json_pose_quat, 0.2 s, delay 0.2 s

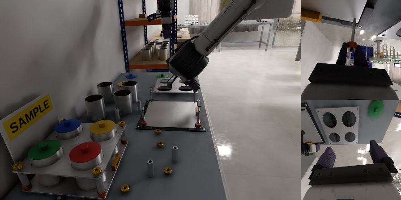R 331 -338 325, 0 0 -100, 0 -100 0, 94. L 207 -28 96, -61 9 -79, -15 -99 0, 22. Base. Camera 421 908 471, 3 -91 -42, -100 0 -5
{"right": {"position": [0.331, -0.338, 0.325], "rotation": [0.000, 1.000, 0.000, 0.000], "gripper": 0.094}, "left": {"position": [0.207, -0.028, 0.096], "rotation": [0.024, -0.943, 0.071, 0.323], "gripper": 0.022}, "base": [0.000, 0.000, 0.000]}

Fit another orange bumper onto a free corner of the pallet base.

{"left": {"position": [0.208, -0.028, 0.065], "gripper": 0.014}}
